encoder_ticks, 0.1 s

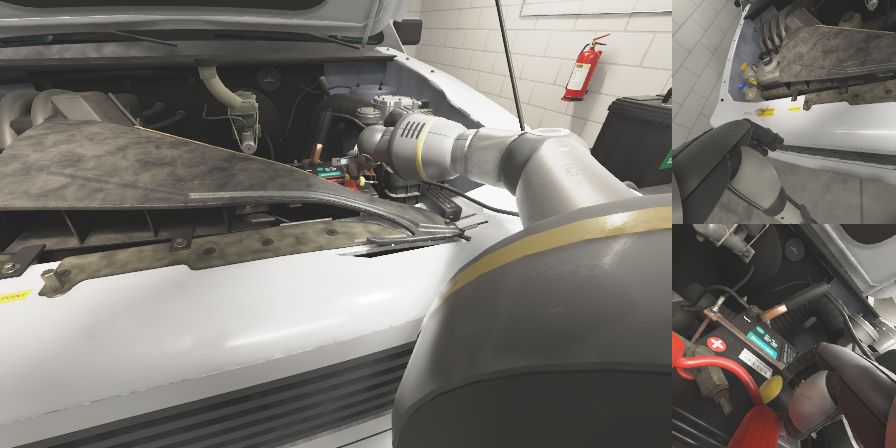R joints 74 87 -40 70 48 -41 56, 664 -751 823, 17 -22 -96, 60 -75 28, 30, tips 13 17 104, 18 60 105, 3 60 105, -10 57 102, -23 57 92. L joints 169 8 -63 102 -73 115 -79, 491 -74 1168, -17 0 -99, -99 0 17, 81, tips 13 10 103, 18 -89 104, 3 -89 105, -11 -90 102, -24 -88 86. Torso joints 71. Camera 335 -78 1167, 41 -73 -54, -87 -49 0
2885,3040,1592,2850,2600,1585,2685,30,13,17,104,18,60,105,3,60,105,-10,57,102,-23,57,92,3975,2135,1335,3212,1212,3361,1144,81,13,10,103,18,-89,104,3,-89,105,-11,-90,102,-24,-88,86,71

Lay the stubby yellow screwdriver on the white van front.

2887,3042,1594,2852,2603,1582,2681,15,15,40,98,17,47,102,3,52,103,-10,53,101,-23,55,92,3975,2136,1335,3212,1212,3361,1144,81,13,10,103,18,-89,104,3,-89,105,-11,-90,102,-24,-88,86,71
